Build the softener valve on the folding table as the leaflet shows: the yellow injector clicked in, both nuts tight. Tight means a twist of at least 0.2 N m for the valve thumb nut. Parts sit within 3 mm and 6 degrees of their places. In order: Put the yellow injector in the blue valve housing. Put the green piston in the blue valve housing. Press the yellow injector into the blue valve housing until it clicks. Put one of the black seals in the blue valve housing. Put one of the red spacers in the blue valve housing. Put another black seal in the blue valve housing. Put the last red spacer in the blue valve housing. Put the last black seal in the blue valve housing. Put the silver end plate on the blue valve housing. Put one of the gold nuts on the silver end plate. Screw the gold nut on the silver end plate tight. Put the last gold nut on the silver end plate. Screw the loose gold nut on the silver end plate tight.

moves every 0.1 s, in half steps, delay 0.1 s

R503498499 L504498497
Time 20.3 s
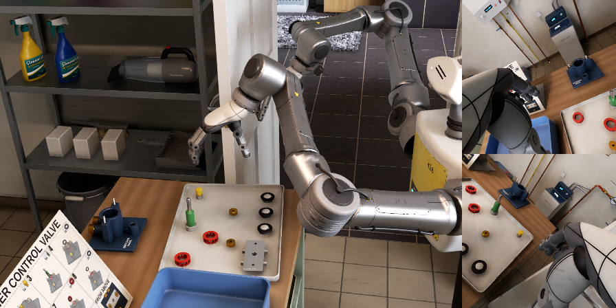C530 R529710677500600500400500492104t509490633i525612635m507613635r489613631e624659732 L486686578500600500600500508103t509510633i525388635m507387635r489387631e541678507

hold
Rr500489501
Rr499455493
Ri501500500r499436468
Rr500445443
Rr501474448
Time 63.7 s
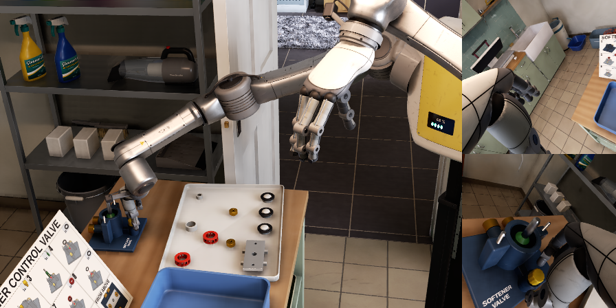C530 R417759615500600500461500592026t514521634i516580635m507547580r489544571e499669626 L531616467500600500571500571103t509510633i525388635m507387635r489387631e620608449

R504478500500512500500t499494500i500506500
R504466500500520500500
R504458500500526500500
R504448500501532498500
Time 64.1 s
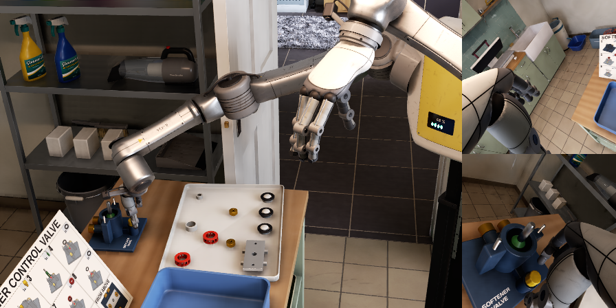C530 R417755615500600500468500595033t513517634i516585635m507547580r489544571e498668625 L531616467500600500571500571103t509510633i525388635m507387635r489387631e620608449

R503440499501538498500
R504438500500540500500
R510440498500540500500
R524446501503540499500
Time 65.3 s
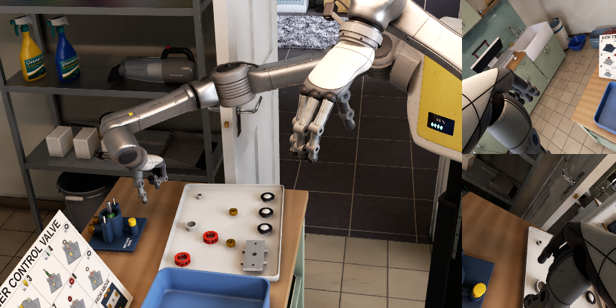C530 R435734614501600501548499588035t513515634i516586635m507547580r489544571e497661628 L531616467500600500571500571103t509510633i525388635m507387635r489387631e620608449

R563498498499540497500e505494522
R565498499499540497500e505490527
R564498500499540497500e508492533
R564498500499540497500e506490532
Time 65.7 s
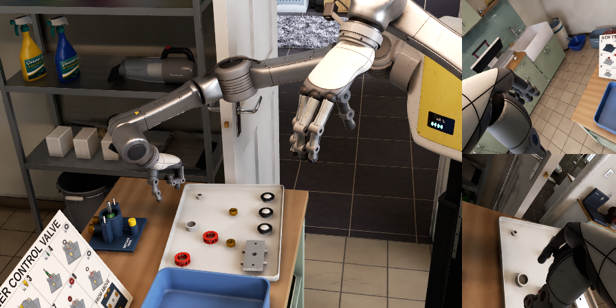C530 R447734613501600501571499571035t513515634i516586635m507547580r489544571e499660636 L531616467500600500571500571103t509510633i525388635m507387635r489387631e620608449

R565500499499542497500e508486533
R565500499499542497500e508484533
R563498500497542496500e513486537
R564498500497540496500
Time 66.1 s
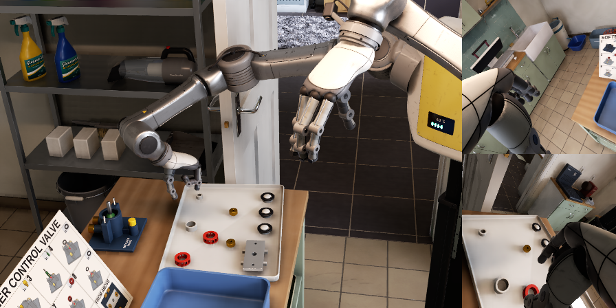C530 R460734613501600501588499548035t513515634i516586635m507547580r489544571e501656645 L531616467500600500571500571103t509510633i525388635m507387635r489387631e620608449

R564500500499540497500
R565502499499540497500
R563502498498542499500
R563502498498542499500
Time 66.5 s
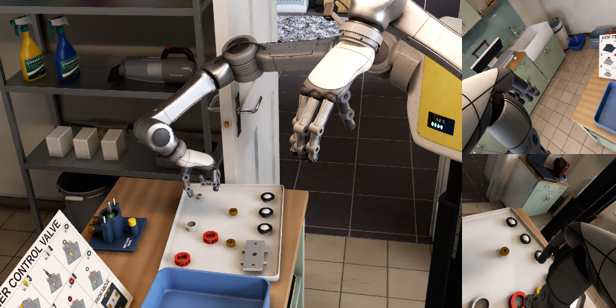C530 R472734613502600500598498521035t513515634i516586635m507547580r489544571e505654655 L531616467500600500571500571103t509510633i525388635m507387635r489387631e620608449

R565504499496540498500
R563506498496540498500
R563508500498540499500e528490543
R563510500499540497500
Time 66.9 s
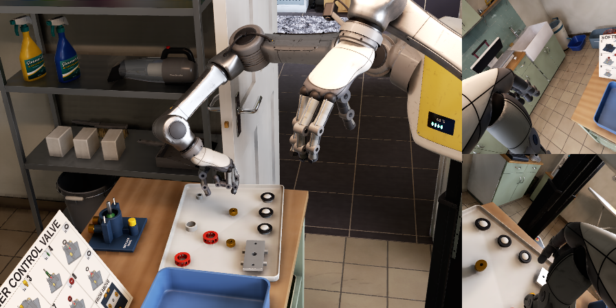C530 R484735613502600499600498493035t513515634i516586635m507547580r489544571e511650665 L531616467500600500571500571103t509510633i525388635m507387635r489387631e620608449

R563512498499542497500
R561514499498542499500
R561520499498542499500
R558524500498540499500
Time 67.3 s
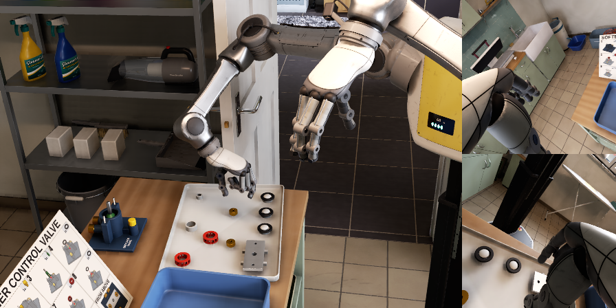C530 R496738612502600499594497465035t513515634i516586635m507547580r489544571e516645673 L531616467500600500571500571103t509510633i525388635m507387635r489387631e620608449

R556528499498540499500
R552534499497540501500
R547540501497540501500
R538544501498540499500
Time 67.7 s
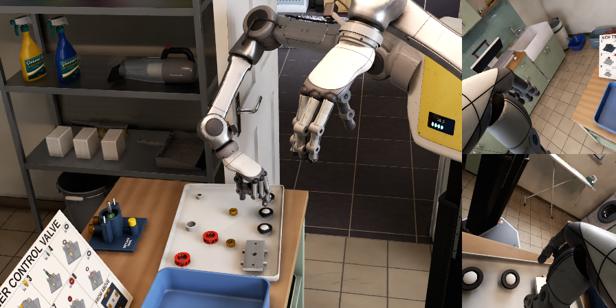C530 R506743612503600499580497440035t513515634i516586635m507547580r489544571e521642679 L531616467500600500571500571103t509510633i525388635m507387635r489387631e620608449

R530546502498538499500
R521540499499532502500
R513534500499524502500
R507522499499516502500
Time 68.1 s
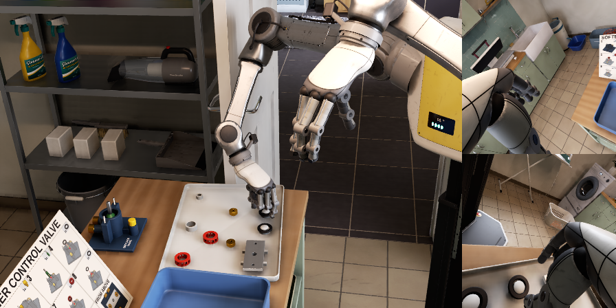C530 R512753612503600498562497421035t513515634i516586635m507547580r489544571e525645683 L531616467500600500571500571103t509510633i525388635m507387635r489387631e620608449

R504512500499510502500
R503504499
hold
R502498501500500500500
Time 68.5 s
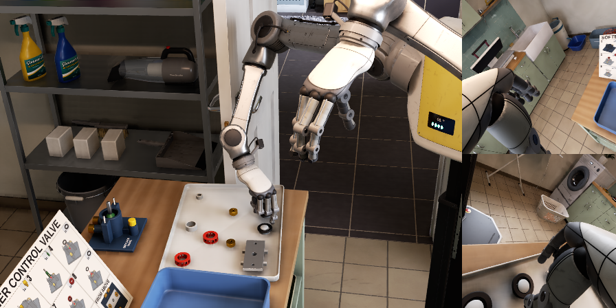C530 R512756612502600497555497417035t513515634i516586635m507547580r489544571e527647684 L531616467500600500571500571103t509510633i525388635m507387635r489387631e620608449

hold
R504500502
R504506500
R503516499
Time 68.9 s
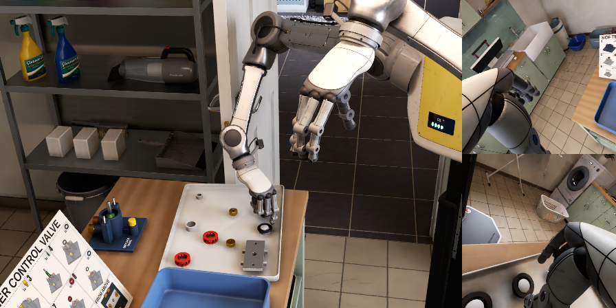C530 R512757612502600497555496417035t513515634i516586635m507547580r489544571e527647684 L531616467500600500571500571103t509510633i525388635m507387635r489387631e620608449

R501526498
R502534501
R504536500
R503530499
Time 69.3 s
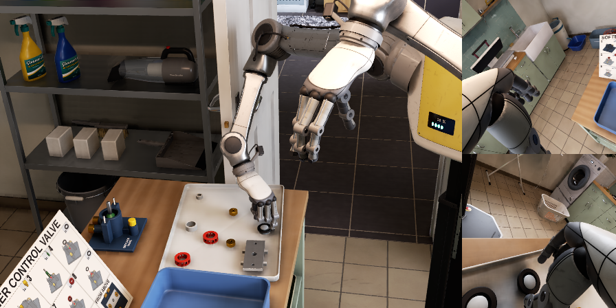C530 R512763612502600497555496417035t513515634i516586635m507547580r489544571e527653683 L531616467500600500571500571103t509510633i525388635m507387635r489387631e620608449

R502518501
R504510502
hold
R503500499
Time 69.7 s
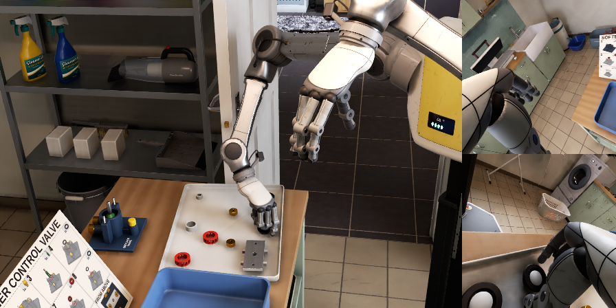C530 R512767612502600497555496417035t513515634i516586635m507547580r489544571e527657683 L531616467500600500571500571103t509510633i525388635m507387635r489387631e620608449

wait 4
R502498501
hold
R502500501
hold
R502498501
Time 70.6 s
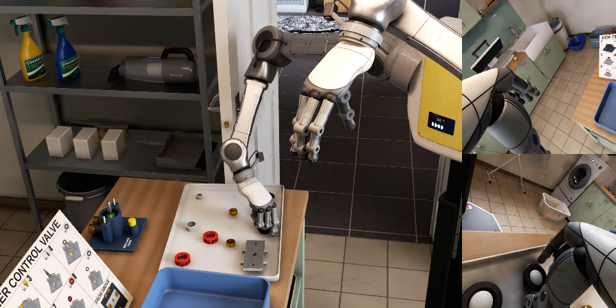C530 R512767612502600497555496417035t513515634i516586635m507547580r489544571e527658683 L531616467500600500571500571103t509510633i525388635m507387635r489387631e620608449

hold
R503498499t501504500i500497500
R504498497t501506500i500495500
hold
Ri500495500
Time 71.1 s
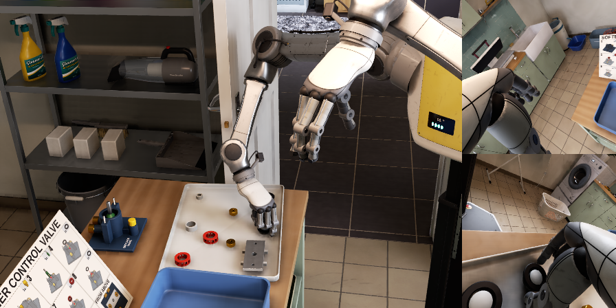C530 R512767612502600497555496417029t514520634i516583635m507547580r489544571e527658683 L531616467500600500571500571103t509510633i525388635m507387635r489387631e620608449

R504498500t500502500i500495500
hold
Rt500498500i500496500
R503496499i500499500
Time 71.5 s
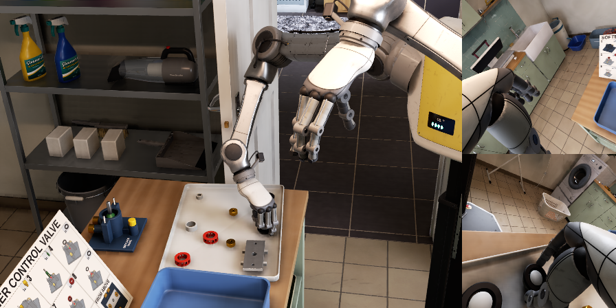C530 R512767612502600497555497417026t514521634i516578635m507547580r489544571e527658683 L531616467500600500571500571103t509510633i525388635m507387635r489387631e620608449

R503492499500502500500t500504500i500497500m500500499
R502488501500506500500t501507499i501495499m500500496r500500497
R502478501500512500500
R499464502500518500500t500506499i500494499m500500497r500500497
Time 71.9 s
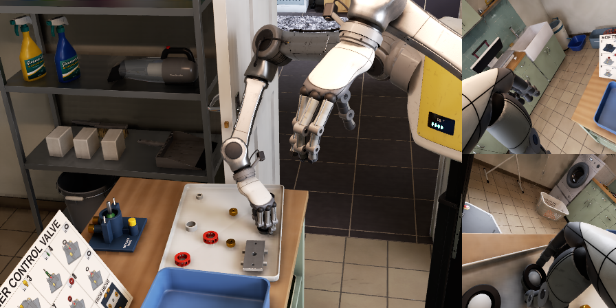C530 R512766611502600497553496415025t514521634i516577635m507547578r489544570e527657683 L531616467500600500571500571103t509510633i525388635m507387635r489387631e620608449

R488454501500524500500t500505500i500494499m500500497r500500497
R470450503500532500500t500505500m500500497r500500497
R454452502500538500500m500500497r500500497
R445458504499538502500
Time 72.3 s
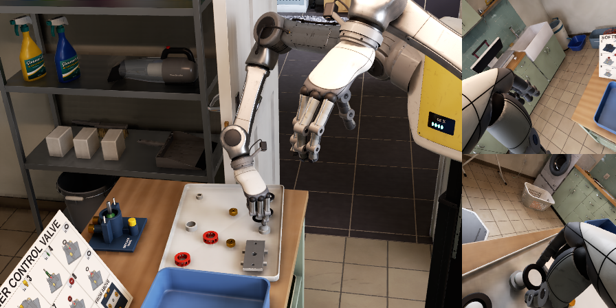C530 R508757612502600497535497406025t514521634i516577635m507547574r489544566e529648685 L532616467500600500571500571103t509510633i525388635m507387635r489387631e620608449

R440462504499538502500t500506499m500500498r500501498
R437468505499538502500
R436472504500540500500
R436474504500540500500
